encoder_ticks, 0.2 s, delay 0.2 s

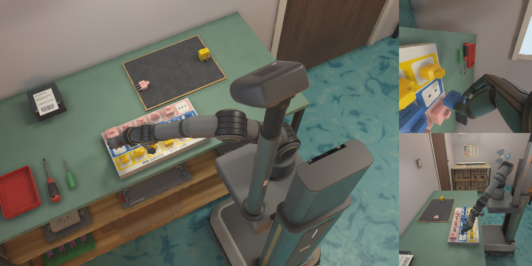R joints -88 38 -33 96 -6 -3 -29, 390 489 112, 71 0 -70, 0 100 -1, 4, tips 15 27 104, 13 51 106, 5 38 53. Torso joints 486. Base. Camera -456 517 1415, 48 -21 -85, -44 -90 -3
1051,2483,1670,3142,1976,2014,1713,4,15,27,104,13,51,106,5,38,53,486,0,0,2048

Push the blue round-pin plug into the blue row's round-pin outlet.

1045,2502,1663,3146,1984,1989,1718,0,14,42,99,16,34,100,5,39,52,486,0,0,2048
